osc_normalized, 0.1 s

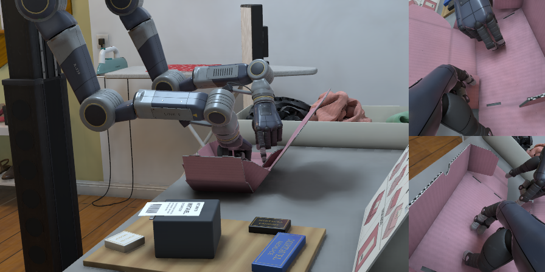R 476 -23 777, 0 0 -100, -3 100 0, 38, tips 17 18 124, 24 71 125, 6 70 124, -10 42 59, -21 41 53. L 517 143 804, -3 6 -100, -40 92 7, 68, tips 15 12 123, 16 -97 126, 6 -43 75, -10 -40 67, -21 -39 60. Base. Camera 954 -1437 1225, -35 91 -22, 94 35 -4

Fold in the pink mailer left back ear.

[0.000, 0.000, 0.000, 0.000, 0.000, 0.000, 0.53, 0.002, 0.009, -0.006, 0.000, 0.000, 0.000, 0.000, 0.000, 0.000, 0.000, 0.000, 0.000, 0.000, 0.000, 0.000, -0.049, 0.042, 0.034, 0.000, 0.000, 0.000, -0.41, 0.000, 0.000, 0.000, 0.000, 0.006, 0.000, 0.000, 0.000, 0.000, 0.000, 0.000, 0.000, 0.000, 0.000, 0.000, 0.000, 0.000, 0.000]
